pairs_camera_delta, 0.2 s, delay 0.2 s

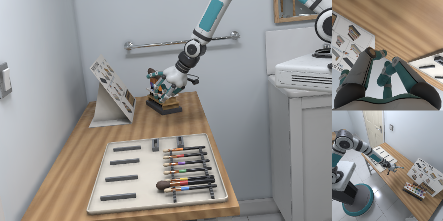R -18 -54 1880, -52 73 44, -48 18 -86, 22, tips 0 -16 147, -20 7 93, 12 17 146, -12 16 147, -110 -36 130. Base. Camera 571, -10 -96 -26

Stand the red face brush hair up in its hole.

position x=-3 y=+35 z=-114 rotation rx=-6.1 ry=-3.6 rz=-10.1 grip=+1 thumb thumb_x=+0 thumb_y=+0 thumb_z=+0 index index_x=+0 index_y=+0 index_z=+0 middle middle_x=+0 middle_y=+0 middle_z=+1 ring ring_x=+0 ring_y=+1 ring_z=+1 little little_x=-1 little_y=-1 little_z=-1 | base forward=+0 left=+0 turn_left=+0.0
